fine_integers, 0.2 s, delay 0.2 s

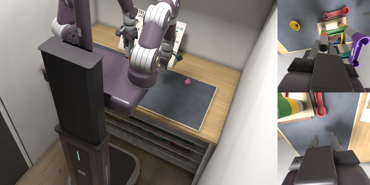R 452 -157 118, -1 0 -100, 100 3 -1, 41. L 385 49 248, 0 0 -100, -39 -92 0, 33. Base. Camera -679 -491 1111, 64 27 -72, 45 -89 6
45244,-15678,11817,-21867,-22505,119,4115,38496,4940,24766,30788,-6190,-44,3292,0,0,0

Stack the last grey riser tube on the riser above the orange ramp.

46224,-13510,10998,-21863,-22501,123,6428,38513,4995,24684,30787,-6189,-59,5204,-6,-4,-2
